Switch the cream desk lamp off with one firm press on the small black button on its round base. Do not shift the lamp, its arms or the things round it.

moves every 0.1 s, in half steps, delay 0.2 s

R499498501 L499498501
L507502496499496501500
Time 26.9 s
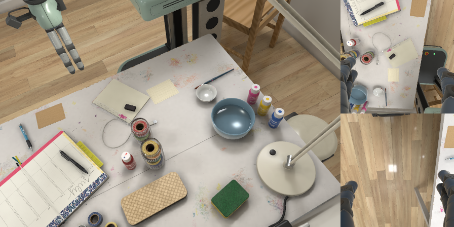C560 R319631426500600500546500411126t500425646i512574647m488574647e335576444 L421624371500600500454500589126t500575645i512426647m488426647e431572392

L519510488497490503500
L542524473494482503500
L562536460493472504500
L579544451490466507500
L590548448489462509500
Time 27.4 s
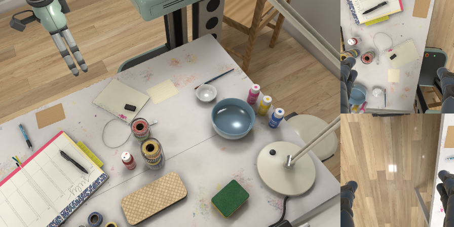C560 R318631426500600500546500411126t500425646i512574647m488574647e335576444 L424626369499600499450500587126t500575645i512426647m488426647e434573391

L599552447488458507500
L603552449488458507500
L605552450488456507500
L606550451486458509500
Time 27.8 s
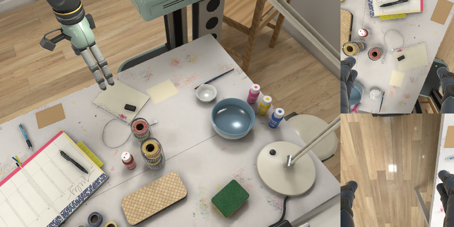C560 R318631426500600500546500411126t500425646i512574647m488574647e335576444 L437633360495600493434502575126t500575645i512426647m488426647e446580388

L610550453486458509500
L612550454488458507500
L613548455488456507500
L613548458488456507500
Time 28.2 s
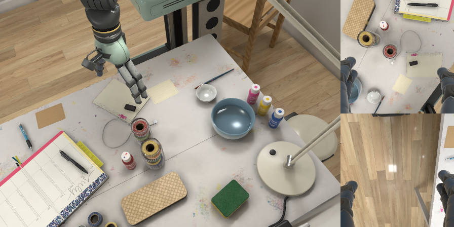C560 R318631426500600500546500411126t500425646i512574647m488574647e335576444 L455642352493599485417503556126t500575645i512426647m488426647e461587386

L616548461488456507500
L618548462488458507500
L619548464488458507500
L619548464488458507500
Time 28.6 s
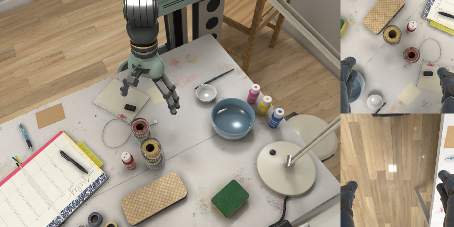C560 R319631426500600500546500411126t500425646i512574647m488574647e335576444 L473651345493597477406501534126t500575645i512426647m488426647e476595384

L622548466488456507500
L625548466488456507500
L625550469488456507500
L625550469488458507500
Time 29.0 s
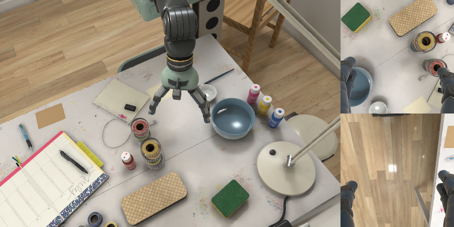C560 R319631426500600500546500411126t500425646i512574647m488574647e335576444 L493659339495595469401498511126t500575645i512426647m488426647e490602382

L626552471488458507500
L626554471488458507500
L622552475488458507500
L615550477489460506500
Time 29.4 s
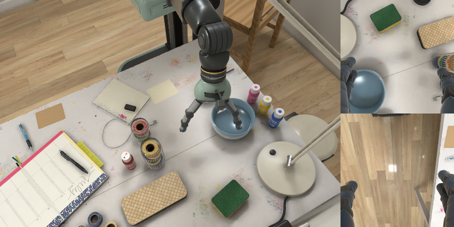C560 R319631426500600500546500411126t500425646i512574647m488574647e335576444 L514667333498592462401493487126t500575645i512426647m488426647e505610380

L594544481490468505500
L570534486492476503500
L542520493496484502500
L523508496
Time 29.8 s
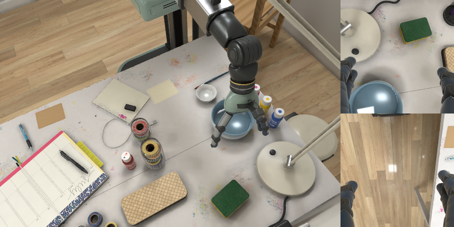C560 R319631426500600500546500411126t500425646i512574647m488574647e335576444 L533676329503590457407487467126t500575645i512426647m488426647e519618378

hold
hold
L499498501
hold
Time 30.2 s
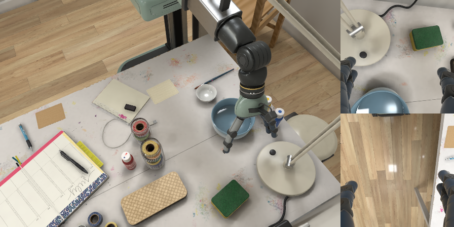C560 R319631426500600500546500411126t500425646i512574647m488574647e335576444 L539679328506589455409486461126t500575645i512426647m488426647e523621377

hold
hold
L497496503
L496494502
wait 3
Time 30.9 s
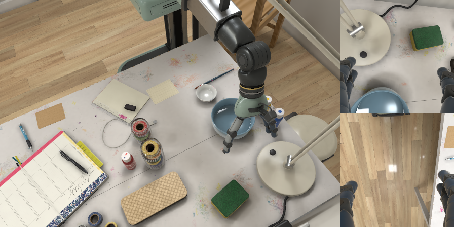C560 R319631426500600500546500411126t500425646i512574647m488574647e335576444 L538679328506589455409486460126t500575645i512426647m488426647e523621377

L508506488
L515518475
L523532461
L525544455497500500500
L524550460
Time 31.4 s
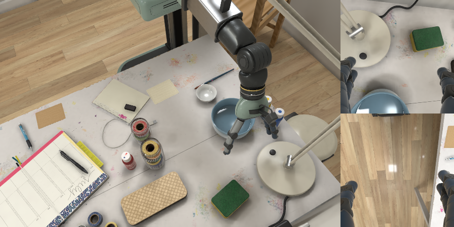C560 R319631426500600500546500411126t500425646i512574647m488574647e335576444 L539680327506589455409486460126t500575645i512426647m488426647e523621375

L517554470
L511548483
L504538493500500500500
L500528500
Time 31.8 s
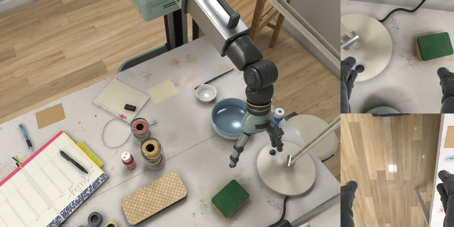C560 R319631426500600500546500411126t500425646i512574647m488574647e335576444 L543688320506589455409486461126t500575645i512426647m488426647e528628369

L499522501
L499518501
L499516501
L499512501
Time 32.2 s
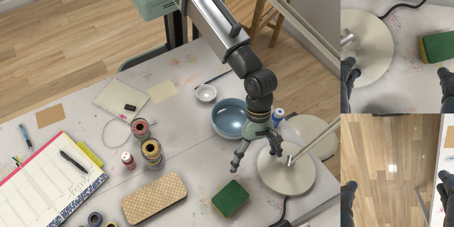C560 R319631426500600500546500411126t500425646i512574647m488574647e335576444 L544694319506589455409486461126t500575645i512426647m488426647e528633368

L499512501
L499508501
L500504500
L500494500
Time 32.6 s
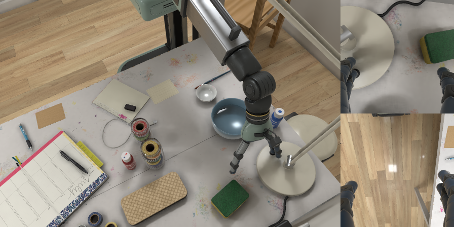C560 R318631426500600500546500411126t500425646i512574647m488574647e335576444 L544695319506589455409487461126t500575645i512426647m488425646e528635368

L500480500m500501501
L499460501
L497438503m500502501
L490418510m500501500
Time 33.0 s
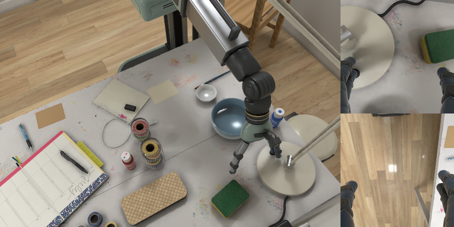C560 R319631426500600500546500411126t500425646i512574647m488574647e335576444 L544695319506589455409487461126t500575645i512426647m488425646e528635368

L482404519
L464400538
L448402555
L437414567m500499500
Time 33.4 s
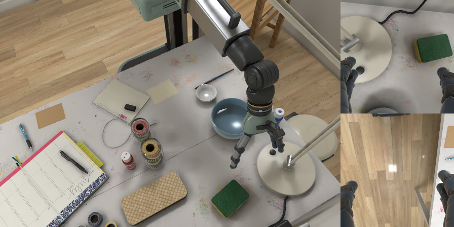C560 R319631426500600500546500411126t500425646i512574647m488574647e335576444 L543684320506589455409486461126t500575645i512426647m488427647e527625369

L433428571
L440446564
L451460552
L469474534
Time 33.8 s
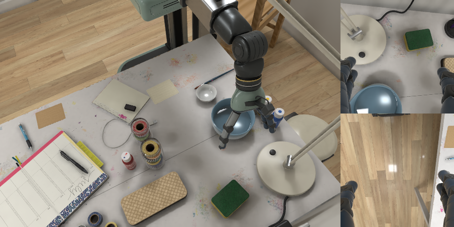C560 R319631426500600500546500411126t500425646i512574647m488574647e335576444 L534670329506589454409486461126t500575645i512426647m488426647e518613379

hold
hold
hold
hold
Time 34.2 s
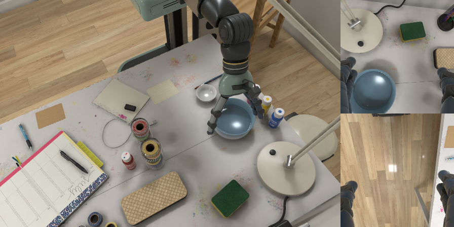C560 R319631426500600500546500411126t500425646i512574647m488574647e335576444 L528665336506589454409486461126t500575645i512426647m488426647e513609386

hold
hold
hold
hold
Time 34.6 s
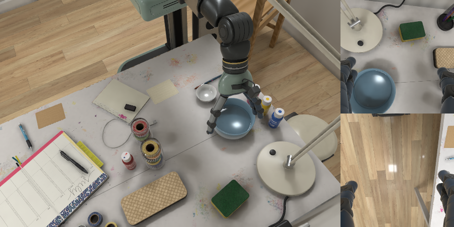C560 R319631426500600500546500411126t500425646i512574647m488574647e335576444 L528664336506589455409486461126t500575645i512426647m488426647e513609386

hold
hold
hold
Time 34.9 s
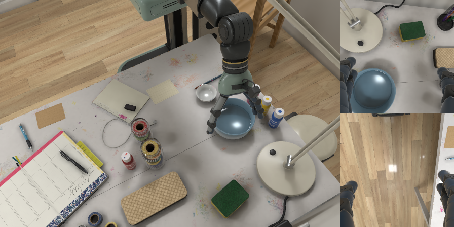C560 R319631426500600500546500411126t500425646i512574647m488574647e335576444 L528664336506589455409486461126t500575645i512426647m488426647e513609386

hold
hold
hold
hold
L499498501
done
